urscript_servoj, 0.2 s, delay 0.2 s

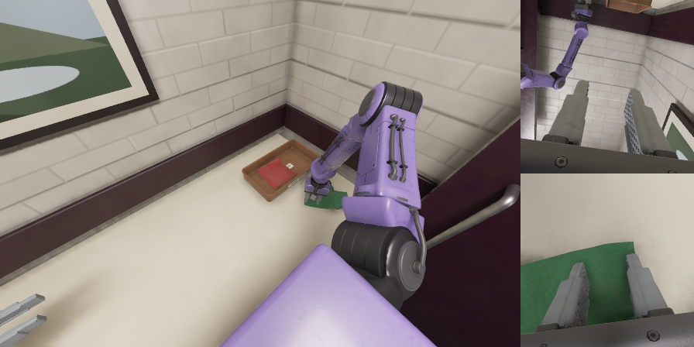R joints 133 52 -25 101 -32 -21 40, 319 -540 24, -1 1 -100, 82 57 0, 40. L joints 111 70 32 86 41 -96 -98, 457 296 251, 1 -100 -9, 100 1 0, 38. Torso joints 816. Base. Head -40 49. Camera 110 -51 750, 50 -42 -75, -65 -76 0
servoj([2.3179, 0.9143, -0.4323, 1.7637, -0.5531, -0.3593, 0.7046]) # right
rq_move(147) # right
servoj([1.9360, 1.2302, 0.5609, 1.5058, 0.7223, -1.6676, -1.7085]) # left
rq_move(151) # left
set_torso([0.816])
set_base([0.000, 0.000, 0.0000])
set_head([-0.7013, 0.8510])

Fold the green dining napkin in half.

servoj([2.2480, 0.9282, -0.3870, 1.7317, -0.5511, -0.3377, 0.6929]) # right
servoj([1.9352, 1.2289, 0.5612, 1.5056, 0.7229, -1.6669, -1.7091]) # left
set_base([0.000, 0.000, 0.0001])
